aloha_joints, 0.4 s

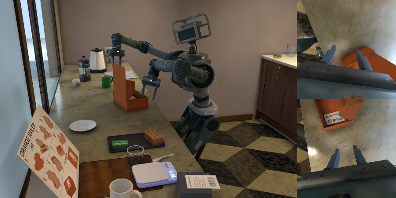R joints 108 44 -84 79 108 -98 -67, 524 -228 229, 7 24 -97, 96 26 13, 40. L joints 120 47 -107 131 -85 82 -30, 368 161 118, 24 4 -97, 90 -38 20, 62. Torso joints 375. Base. Camera 704 1746 692, -20 -92 -34, -98 21 0
[2.100, 0.819, -1.865, 2.292, -1.478, 1.423, -0.521, 0.56, 1.880, 0.773, -1.466, 1.381, 1.885, -1.718, -1.163, 0.36, 0.375, 0.000, 0.000, 0.000]

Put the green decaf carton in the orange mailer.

[2.162, 1.215, -1.933, 2.345, -1.520, 1.495, -0.534, 0.56, 1.879, 0.773, -1.466, 1.380, 1.885, -1.718, -1.164, 0.36, 0.375, 0.000, 0.000, 0.000]
